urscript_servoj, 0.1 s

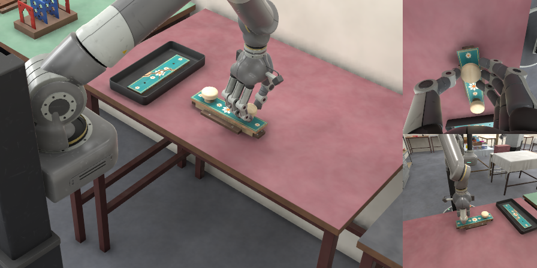R joints 24 50 26 93 -43 51 -169, 649 -56 878, 0 0 -100, -99 16 0, 43, tips 0 -32 176, 30 27 177, 0 34 179, -30 27 178. Torso joints 810. Base. Camera -556 -960 1988, 58 52 -63, 69 -73 3
servoj([0.4255, 0.8769, 0.4570, 1.6257, -0.7424, 0.8861, -2.9530])
rq_move(183)
set_thumb([0.000, -0.032, 0.176])
set_index([0.030, 0.027, 0.177])
set_middle([0.000, 0.034, 0.179])
set_ring([-0.030, 0.027, 0.178])
set_torso([0.810])
set_base([0.000, 0.000, 0.0000])

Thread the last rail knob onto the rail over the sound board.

servoj([0.4248, 0.8800, 0.4553, 1.6256, -0.7434, 0.8818, -2.9504])
rq_move(207)
set_thumb([0.000, -0.028, 0.175])
set_middle([0.000, 0.025, 0.177])
set_ring([-0.030, 0.026, 0.177])
set_base([0.000, 0.000, 0.0001])
